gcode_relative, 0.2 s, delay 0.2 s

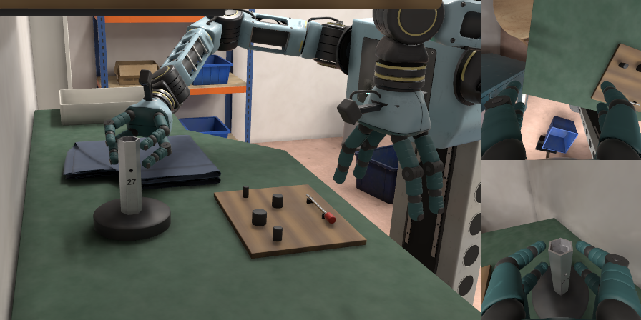R 680 -50 133, 66 69 -30, 72 -69 0, 43, tips 19 -29 132, 19 29 131, -19 29 131, -19 -29 132. L 486 334 165, 0 0 -100, 0 -100 0, 112, tips 19 66 131, 19 -66 131, -19 -66 131, -19 66 131. Camera 1014 790 436, -52 -79 -33, -84 54 3

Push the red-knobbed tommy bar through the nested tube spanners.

T1 G91 G1 X-12.0 Y-11.7 Z4.4 A0.1 B0.3 C-0.5 S48.0
T2 G91 G1 X-1.5 Y-3.1 Z-1.4 A0.0 B0.1 C3.1 S93.9
T2 M100 (thumb) 0.0 -12.0 0.0
T2 M100 (index) 0.0 12.0 0.0
T2 M100 (middle) 0.0 12.0 0.0
T2 M100 (ring) 0.0 -12.0 0.0
